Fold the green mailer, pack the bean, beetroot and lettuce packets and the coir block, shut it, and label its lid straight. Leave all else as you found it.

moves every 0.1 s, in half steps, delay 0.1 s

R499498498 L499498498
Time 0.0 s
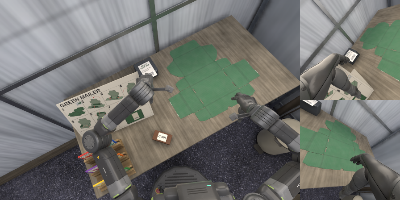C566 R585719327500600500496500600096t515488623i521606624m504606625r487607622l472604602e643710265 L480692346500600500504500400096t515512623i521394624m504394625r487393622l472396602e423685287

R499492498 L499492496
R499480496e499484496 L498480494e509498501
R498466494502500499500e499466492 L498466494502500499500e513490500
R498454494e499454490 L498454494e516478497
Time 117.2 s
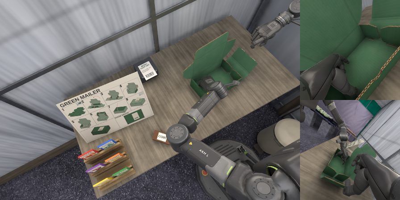C566 R616701403470594484416466457029t516516607i516578608m506543574r490540566l479539560e694668363 L560746371505600502524501403062t514507623i515402625m506456573r490459565l479460559e510691287

Rt501495508i500507510m499501511r500500503l500499501
Rt502486515i501517516m498511532r499501525l501497513
Rt498478515i503523514m498540547r497526550l499509538
Rt497479508i504516507m498559538r496552551l494542547
Rt499486502i504506501m500552518r498563529l491563529
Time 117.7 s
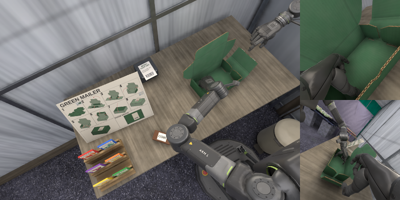C566 R616701403470594484416466457069t516498624i518601625m504565617r488550606l479539587e694667363 L560746371505600502524501403062t514507623i515402625m506456573r490459565l479460559e510691287

Rt500494499i503503499m500528502l494552506
Rt500497499m500510499r501517498
Rr500507499l501509496
Rm500501500
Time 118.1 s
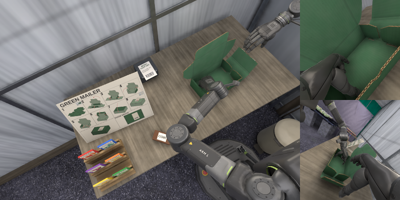C566 R616701403470594484416466457096t515489623i521605624m504605625r487603622l472598605e694667363 L560746371505600502524501403062t514507623i515402625m506456573r490459565l479460559e510691287

Rr500503500
Rl500502499
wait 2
Rl500501500
hold
Rl500501499
hold
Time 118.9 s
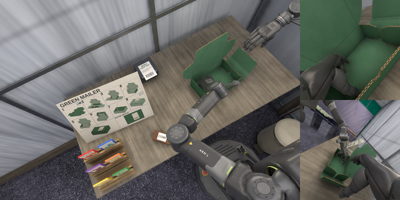C566 R616701403470594484416466457096t515488623i521606624m504606625r487607622l472604603e694667363 L560746371505600502524501403062t514507623i515402625m506456573r490459565l479460559e510691287

hold
Rl500499501
hold
hold
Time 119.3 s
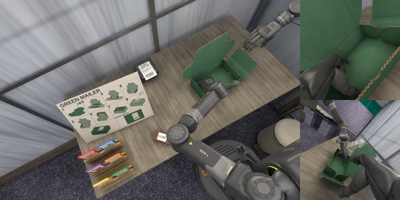C566 R616701403470594484416466457096t515488623i521606624m504606625r487607622l472604602e694667363 L560746371505600502524501403062t514507623i515402625m506456573r490459565l479460559e510691287

Rl500501499
hold
hold
Rl500501500
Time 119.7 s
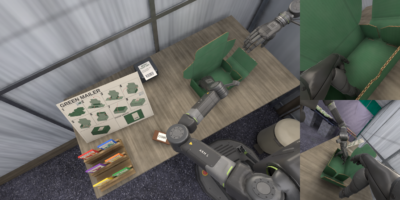C566 R616701403470594484416466457096t515488623i521606624m504606625r487607622l472604602e694667363 L560746371505600502524501403062t514507623i515402625m506456573r490459565l479460559e510691287

hold
hold
hold
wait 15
R530512514499508504500t500504501i500497501m500499500r500499500l500499500
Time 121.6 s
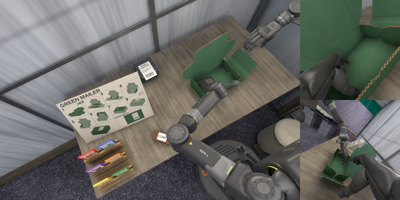C566 R616701403470594484416466457096t515488623i521606624m504606625r487607622l472605602e694667363 L560746371505600502524501403062t514507623i515402625m506456573r490459565l479460559e510691287

R560526529498518507500t500512501i500489501m500493500r500493500l500495503e537506486
R575538537497522509500t500517501i500484501m500488500r500488500l500492504
R564542536495520512500t500515501i500487500m500488500r500489500
R541556529495516512500t500506500i500490500m500488500r500489500l501493503
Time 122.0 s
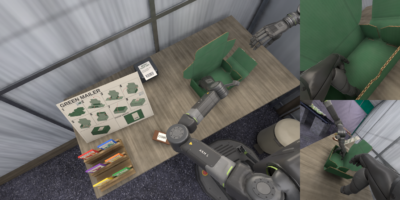C566 R628707409463592486414460468078t515502624i521592625m504597625r487597622l472598605e700669360 L560746371505600502524501403062t514507623i514402625m506456573r490459565l479460559e510691287

R517568522496512514500t500505500m500489500r500490500l500493503
R499582515495502512500t500508500i500496500m500499500l500491503
R488580508497494509500t500502500i500499500m500499500r500499500l500494502
R473552496498492507500t500503500i500498500m500498500r500498500e453542504
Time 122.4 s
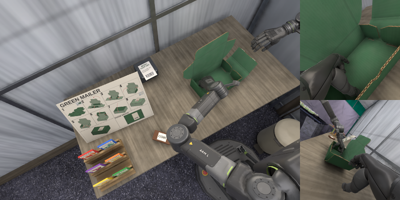C566 R631722414454587485417451474061t515510624i521585625m504588625r487586622l472589609e698677360 L560746371505600502524501403062t514507624i514402625m506456573r490459565l479460559e510691287

R465520484497494505500t500498500i499500500e475532500
R459502477497494505500t500499500i500501500
R456496474500492506500i500501500
R449494470498492507500
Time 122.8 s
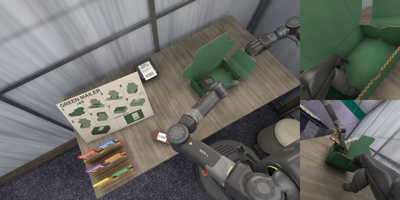C566 R624726410450585481420447471061t515509624i521585625m504585625r487585622l472588609e691684360 L560746371505600502524501403062t514507623i515402625m506456573r490459565l479460559e510691287

R441492466496492508500
R438492463496492508500
R436492464497492509500
R436494464497492505500
